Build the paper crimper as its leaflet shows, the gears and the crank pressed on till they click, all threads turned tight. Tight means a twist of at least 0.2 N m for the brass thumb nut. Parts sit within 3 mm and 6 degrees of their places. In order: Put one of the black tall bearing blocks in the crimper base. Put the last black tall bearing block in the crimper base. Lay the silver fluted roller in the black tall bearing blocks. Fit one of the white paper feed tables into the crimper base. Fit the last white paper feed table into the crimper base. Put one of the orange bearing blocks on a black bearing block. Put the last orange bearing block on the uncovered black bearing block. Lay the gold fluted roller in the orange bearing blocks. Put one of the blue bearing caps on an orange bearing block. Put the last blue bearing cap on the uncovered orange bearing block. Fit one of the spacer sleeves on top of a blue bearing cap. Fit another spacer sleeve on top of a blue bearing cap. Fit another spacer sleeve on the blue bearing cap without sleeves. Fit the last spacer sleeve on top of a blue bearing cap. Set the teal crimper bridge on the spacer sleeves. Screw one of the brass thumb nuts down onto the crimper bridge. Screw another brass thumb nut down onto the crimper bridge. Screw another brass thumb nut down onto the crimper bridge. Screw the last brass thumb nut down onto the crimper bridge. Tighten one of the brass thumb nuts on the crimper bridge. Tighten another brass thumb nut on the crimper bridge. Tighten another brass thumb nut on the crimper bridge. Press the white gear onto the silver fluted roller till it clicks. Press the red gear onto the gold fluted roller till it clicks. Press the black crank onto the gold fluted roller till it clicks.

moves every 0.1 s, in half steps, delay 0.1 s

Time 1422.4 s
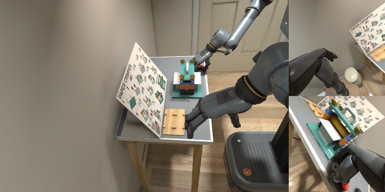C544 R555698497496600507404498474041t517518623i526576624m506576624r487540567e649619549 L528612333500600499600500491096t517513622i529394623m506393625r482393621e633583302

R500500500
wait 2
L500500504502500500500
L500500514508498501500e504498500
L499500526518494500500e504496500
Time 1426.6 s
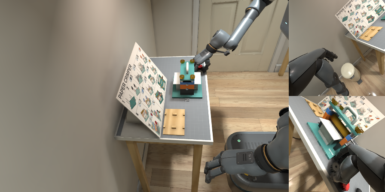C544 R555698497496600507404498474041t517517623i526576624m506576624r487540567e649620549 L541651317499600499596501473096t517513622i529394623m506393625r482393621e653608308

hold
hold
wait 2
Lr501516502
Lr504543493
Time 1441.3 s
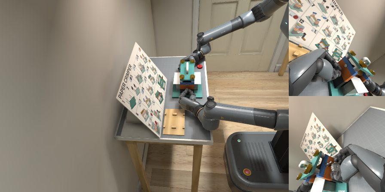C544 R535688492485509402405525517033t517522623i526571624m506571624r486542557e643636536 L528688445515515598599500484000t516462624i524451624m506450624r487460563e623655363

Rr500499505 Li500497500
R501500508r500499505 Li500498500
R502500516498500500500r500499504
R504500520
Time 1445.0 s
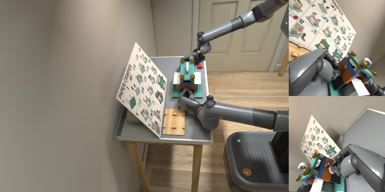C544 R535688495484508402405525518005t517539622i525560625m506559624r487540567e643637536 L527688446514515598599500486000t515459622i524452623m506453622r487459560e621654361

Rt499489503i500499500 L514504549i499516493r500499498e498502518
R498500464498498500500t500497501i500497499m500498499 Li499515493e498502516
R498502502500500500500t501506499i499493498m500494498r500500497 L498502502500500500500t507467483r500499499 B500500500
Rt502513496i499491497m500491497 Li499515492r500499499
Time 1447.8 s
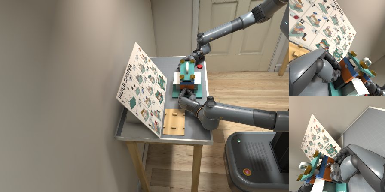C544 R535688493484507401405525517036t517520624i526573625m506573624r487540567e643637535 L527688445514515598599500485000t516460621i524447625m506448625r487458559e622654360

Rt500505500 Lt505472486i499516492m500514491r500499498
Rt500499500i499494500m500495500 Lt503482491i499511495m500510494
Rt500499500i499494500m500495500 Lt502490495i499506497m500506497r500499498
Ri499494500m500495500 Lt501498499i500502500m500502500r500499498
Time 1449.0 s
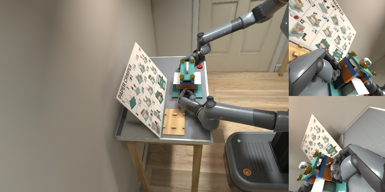C544 R535688493484507401405525517023t517525623i525564625m506565624r487540562e643637535 L527688445514515598599500485000t516455620i524449624m506450624r487459560e622654360

R503502508r500500497 Lt503486493i499509496m500507496
Lt502494497i500505498m500504498r500499498
R501500506502500498500r500501497 Lt500502500i500501500m500500501r500499498
Lt500506501i500499501m500498501r500499498
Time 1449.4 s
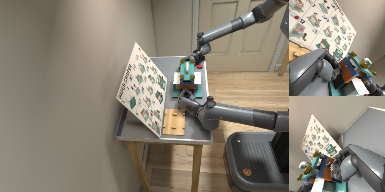C544 R535688493485507401405525516023t517525623i525564624m506565624r487540559e643637535 L527688444514515598599500486000t516455620i524448625m506450624r486457557e622654360

Lm500498501r500500501
Rt500506499i500496499m500497499 Lr500501503
Rt500501500i500499500m500499500r500500501 Lt500499500i500502499m500501500r500502504
R503502506t500499500i500501500m500501500 Lt502484494i499510495m500508495r500501503
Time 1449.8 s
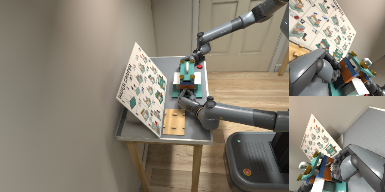C544 R535688493485507401405525516023t517525623i525564624m506565624r487541557e643637536 L527688445514515598599500485000t516460620i524447626m506448625r487457558e622654360

Rt500499500i500502500m500502500 Lt504472487i499516492m500514491r500500501
Rt500498500i500502500m500502500 Lt504472486i499515492m500514491r500499498
R500500502t500497500i500502500m500503500 Lt503482491i499511495m500509495
Rt500493500i501509500m500508500r500499503 Lt502491495i499507497m500506497r500499498
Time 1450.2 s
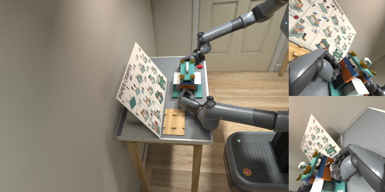C544 R535689494485507401405526517027t517523624i525567625m506567624r487541558e644637536 L527688445515515598599500485000t515454619i524449624m506450624r487458559e622654360

Rt500495500i501509500m500508500r500499505 Lt501499499i500503500m500502500r500499498
Rr500499506 Lt500506501i500499501m500498501r500499498
Rm500503500r500500505 Lt500505501i500499501m500498501r500500499
Lr500501502
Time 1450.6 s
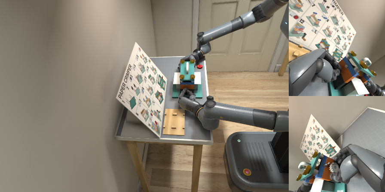C544 R535689494485507401405526517041t517518624i526575625m506575625r487540564e644637536 L527688445515515598599500485000t515458620i524448625m506449625r486456556e622654360

Rr500500502 Lr500502503
R501500508 Lt502491498i500506498m500505498r500502504
R506500532 Lt504478491i499513494m500511494
R509498545508498499500 Lt505470485i499517491m500515490r500499500
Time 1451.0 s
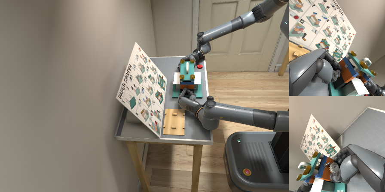C544 R535689495485507401405526517042t517517624i526576625m506576625r487540566e643637536 L527688445514515598599500485000t516459620i524448625m506448625r487458559e622654360

R509496541526488499500 Lt504477489i499513493m500512493r500499497
R511496529542480497500e488442552 Lt503486493i499509496m500507496
R514494521550478496500e488428556 Lt501495497i500505498m500503498r500499498
R518494518552478498500e492424551 Lt500503500i500501500m500500501r500499498
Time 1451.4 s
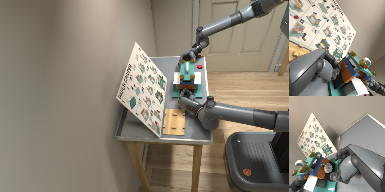C544 R538689503493524403404524513042t517517624i526576625m506576625r487540566e643630542 L527688445514515598599500485000t516454619i524448624m506450624r487458558e622654360

R522496514553476502500e491424543 Lt500506501i500499501m500498501r500499498
R523496511553476504500 Lm500498501r500500501
R525496509553478506500 Lr500501503
R527498507553478508500 Lt500499500i500502499m500501500r500502504
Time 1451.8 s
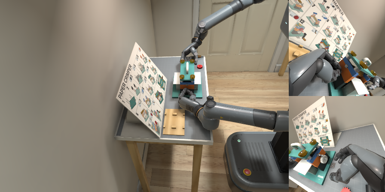C544 R543689507509564423402519504042t517517624i526576625m506576625r487540566e640609554 L527688445514515598599500485000t516459620i524447626m506448625r486457556e622654361

R529500507551476510500 Lt502485495i499510496m500508496r500501503
R529500505550476513500 Lt504473487i499516492m500515491r500500501
R530500503550476517500 Lt504473486i499516492m500514491r500499498
R530500503550476518500 Lt503482492i499511495m500509495
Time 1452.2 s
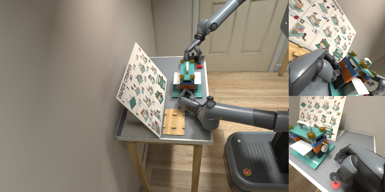C544 R549690510513588455401511493042t517517624i526576625m506576625r487540566e641598557 L527688445514515598599500485000t515455619i524450624m506450624r487458560e622654361

R530502503549476521500 Lt502490495i499506497m500505497r500499498
R528502501545478521500 Lt501498499i500502500m500501500r500499498
R526502501538482520500 Lt500506501i500498501m500498501r500499498
R520502500530486517500 Lr500500499
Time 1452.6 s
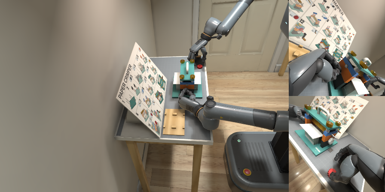C544 R556690511504599490402502478042t517517624i526576625m506576625r487540566e650602556 L527688445515515598599500485000t515455619i524447625m506449625r486457557e622654361

Lr500501502
R500500502504498502500 Lr500502503
R498500502 Lt501491498i500506498m500505498r500502504
Lt503478491i499513494m500511493r500501502
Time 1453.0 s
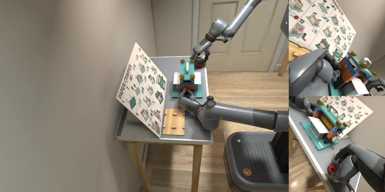C544 R558691512499600500403499474042t517517624i526576625m506576625r487540566e653603555 L527688445514515598599500485000t515460620i524447625m506448625r487458558e622654361

R500506500 Lt500508502i500499500m500499500r500501508
R500520500 Lt500507502m500497501
R498530500500498502500
R498532500 Lt500504502m500499501r500500502
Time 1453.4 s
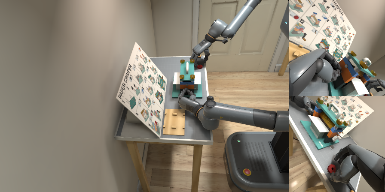C544 R557693512499600500404499474042t517517624i526576625m506576625r487540566e653606554 L527688445514515598599500485000t515462621i524447625m506448625r487460566e622654360

R500526500
Lt501501501i500501500m500501500
Lt501499501
R500500500 Lt501498501
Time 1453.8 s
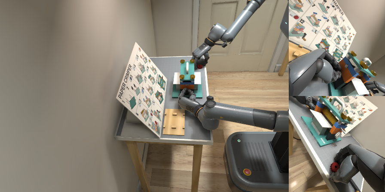C544 R557698512499600500404499473042t517517624i526576625m506576625r487540566e653609553 L527688445514515598599500485001t516464623i524447625m506447626r487460567e622654360

Lt500497500
Rt500505500i500495500m500496500 Lt500496500
Rm500495500 Lt501495500i500501499m500501499
Rt500505500i499494500m500495500
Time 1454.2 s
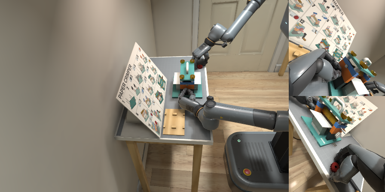C544 R557698512499600500404499473041t517518624i526575625m506575625r487540566e653609553 L527688445514515598599500485000t516462623i524448625m506448625r487460567e622654360

Rt500504500i499494500m500495500 Lt502491497i500506498m500506497r500500499
Rt500504500i499494500m500495500 Lt502485494i499509497m500508496r500500497
Rt500504500i499494500m500495500 Lt501493497i500506498m500504498
Rt500504500i499494500m500495500 Lt501499500i500503499m500501500r500500497
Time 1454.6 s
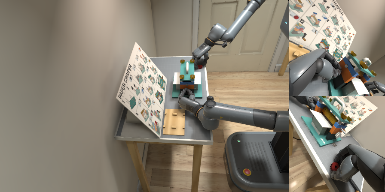C544 R557698512499600500404499473028t517524624i525567625m506569625r487540566e653609553 L527688445514515598599500485000t517458623i524448625m506450624r487460566e622654360

Rt500499500i500499500m500495500 Lt501499500r500500497
Rm500495500 Lt500499499i500502499m500500499r500500497
Rt501505499i500496499m500499500 Lm500500499r500499498
Rt501513497i499493498m500498498r500500498
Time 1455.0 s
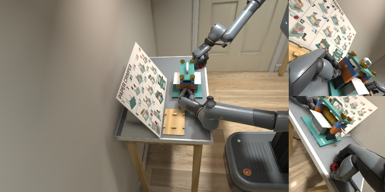C544 R557698512499600500404499473025t516523624i525565625m506564625r487540566e653609553 L527688445514515598599500485000t517460623i524449625m506451624r487460562e622654360

Rt501516497i499492498m500497498r500500497
R500494500500502498500t501514497 L500496496502500498500m500501500
R500476500498502496500i499492498r500500497 L497490490505500493500t501497499
R498460500487504495500m500495498r500500497 L496482486509498487500
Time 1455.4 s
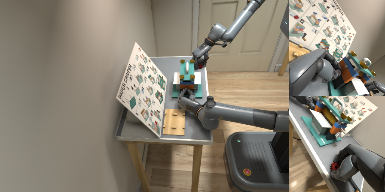C544 R557697512500600499403499474022t516525624i525565625m506564624r487540564e652607554 L527688444515514598599498485000t516460623i524449624m506450624r487459561e622654360

R492460505473510489500 L497474490512498481500t501497500
R489468507460516482500i499491498r500500497 L500472498514498478500
R483474508456518483500t502515496i499490497m500494498 L499478508512498483500
R481478508458518485500r500501497 L499486512507500487500
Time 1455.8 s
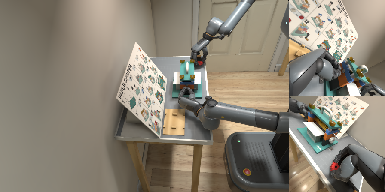C544 R556689512507597477402503482022t516525624i525564625m506564624r487540560e646594558 L527682443514503599598486486000t517460623i524448625m506450624r487459561e622654358

R481482510462516486500t502516496 L501492508
R483486508465516490500t502517496i499490497r500501498
R482488502465516490500r500501499e494514499
R478488500459516491500r500501499e509552495
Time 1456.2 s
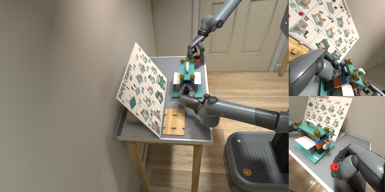C544 R552685513510588453401507491022t516525623i525564625m506564624r487541558e640588558 L527681444514501599597483486000t517460623i524448625m506450624r487459561e622653357

R476490501453516491500r500501499
R472492499449518492500
R472492497449520494500
R471496495449520496500
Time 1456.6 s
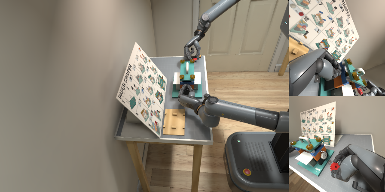C544 R546683512508567426401512501022t516525624i525564625m506564624r486542556e642602556 L527681444514501599597483486000t517460623i524448625m506450624r487459561e622654357

R473498493449520498500
R474502487450518500500e507586459
R478504482450518502500e512594446
R481506478450520504500e517596434
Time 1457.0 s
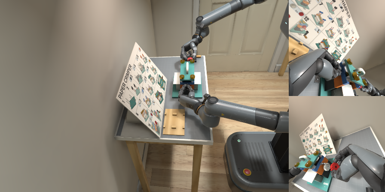C544 R539681509495530405402516510022t516525624i525564625m506564624r486542556e644624546 L527681444514501599597483486000t517460623i524448625m506450624r487459561e622654357

R487506473456518505500e516584432
R492504469470512503500e511554451
R495502470484506502500
R496500482494504501500
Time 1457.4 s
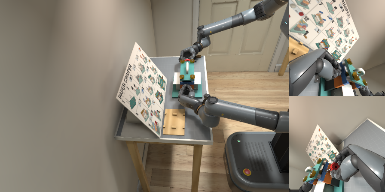C544 R537681503484502401403517516022t516526624i525564625m506564624r486542556e646637536 L527681444514501599597483486000t517460623i524448625m506450624r487459561e622653357

R499500494498502500500
hold
R500500500
R500500498
R499498492502502500500
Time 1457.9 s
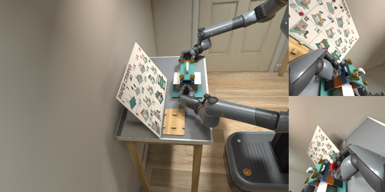C544 R536681502483500402403518517022t516526624i525564625m506564624r486542556e646637535 L527681444514501599597483486000t517460623i524448625m506450624r487459561e622653357

R499498488
R498498486
R498500486
R499500488
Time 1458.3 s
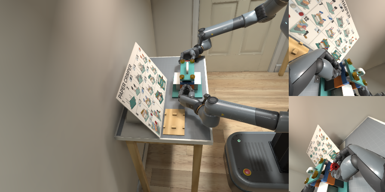C544 R536681499482501402403517518022t516526624i525564625m506564624r486542556e647637535 L527681444514501599597483486000t517460623i524448625m506450624r487459561e622653357

R499500490
R499500494
hold
hold
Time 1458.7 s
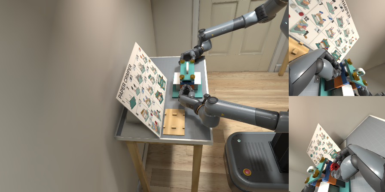C544 R536681498482501402403518518022t516526624i525564625m506564624r486542556e647638535 L527681444514501599597483486000t517460623i524448625m506450624r487459561e622653357

R499500492502502500500
R498500484
R498500482
R498500482
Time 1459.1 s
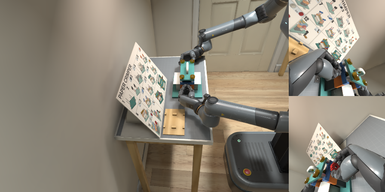C544 R535681496481502402403517519022t516525624i525564625m506564624r486542556e647638535 L527681444514501599597483486000t517460623i524448625m506450624r487459561e622653357

R496500482
R496500486
R497500492
hold
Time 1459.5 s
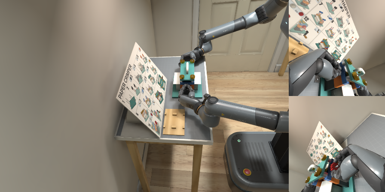C544 R535681493481502402403517519022t516525624i525564625m506564624r486542556e647638534 L527681444514501599597483486000t517460623i524448625m506450624r487459561e622653357

hold
Rt502513497i499492498m500496498
Rt501504499i500497499m500498499
Rt500499500i500501500m500501500
Rt500499500
Rt500499500i500502500m500502500
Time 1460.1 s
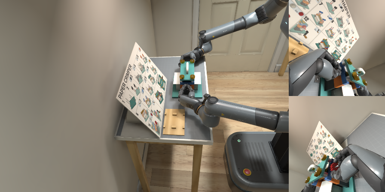C544 R535681493481502402403518519025t516523624i525565625m506564624r486542556e647638534 L527681444514501599597483486000t517460623i524448625m506450624r487459561e622653357

Rt500498500i500503500m500503500
Rt500495500i501508500m500507500r500499502
Rt501494500m500507500r500499505
Rt501497500r500499505
Rt500501500r500499505
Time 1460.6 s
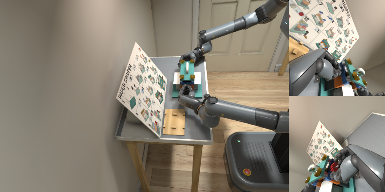C544 R535681492481502402403518519037t517518624i526572625m506572624r487541559e647638534 L527681444514501599597483486000t517460623i524448625m506450624r487459561e622653357

R502500502r500499505
R504498514498498498500t500502500r500499505
R505498526496496498500
R504500520
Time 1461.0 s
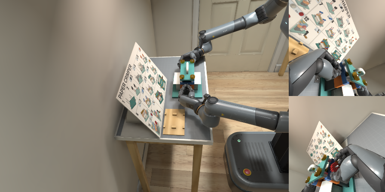C544 R535681493481502402403518519037t516520624i526573625m506573624r487540565e647638534 L527681444514501599597483486000t517460623i524448625m506450624r487459561e622653357

hold
R500500500
hold
Rt500503500i500495499m500498500
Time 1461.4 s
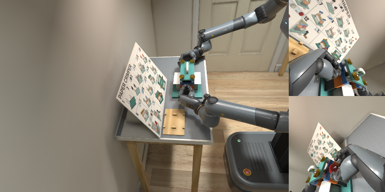C544 R536681496483500402403519517036t517520624i526573625m506573624r487540566e647638534 L527681444514501599597483486000t517460623i524448625m506450624r487459561e622653357

Rt500509500i499490499m500492500
Rt500512500i499487500m500489500
Rt500509500i499493500m500492500
Rt501508498i500497499m500497499r500500499
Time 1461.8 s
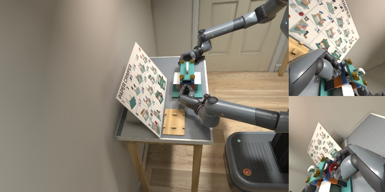C544 R535681496483500402403519517022t517527624i525565625m506566624r487540566e647638534 L527681444514501599597483486000t517460623i524448625m506450624r487459561e622653357

Rt500501500i500498500m500499500r500500501
Rt500502500i500498500m500499500r500500501
Rt501513496i499492498m500493498r500500499
Rt500500501i500499500m500499500r500501500
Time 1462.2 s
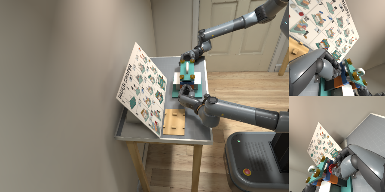C544 R535681496483500402403518517012t517533623i525560625m506562624r487540567e647638534 L527681444514501599597483486000t517460623i524448625m506450624r487459561e622653357

Rt500505498i500497499m500498499r500500499
Rt502515495i500494498m500495498r500500498 L500500502
R498500496t503526488i499488495m500488495r500500497 L501500508
R497500490t502521491i499490496m500491496r500500497 L502500514
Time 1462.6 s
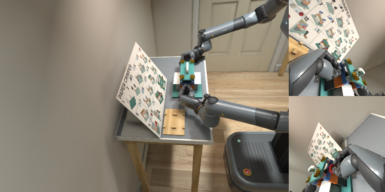C544 R536681496483500401403518517000t518539622i524554622m506557622r487540565e647638534 L527681445514501599598483486000t517460623i524448625m506450624r487459561e622653357

R495500489500500500500t499493502i501508503m500505503r500500502 L502500518
R490502487t499489504i501513505m500510506 L503500524t502486495i499509497m500506497
R490502483t499486504m500511506 L503500530t504474487i499515493m500512493
R493502477t499488503i501510503m500508504 L506500538t505468482i499518491m500515490r500499498
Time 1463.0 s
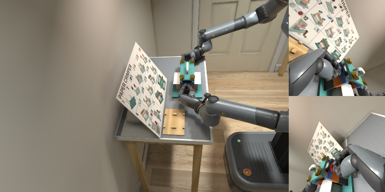C544 R536680495482501402403518517000t517539622i524554623m506556623r487540565e647638534 L527681445514501599598483487000t517459623i524449625m506450624r487459561e622654358

R494500468i501508502m500508503 L507500544t505470484i498519492m500514492
R494500464t499490502m500507503 L508500549t505470484r500499497
Ri501507502m500507503 L508500551502502500500t505469484m500512493
R494504503500500500500t500490503m500507503 L496504502500500500500i499518491m500512492r500500498 B500500500
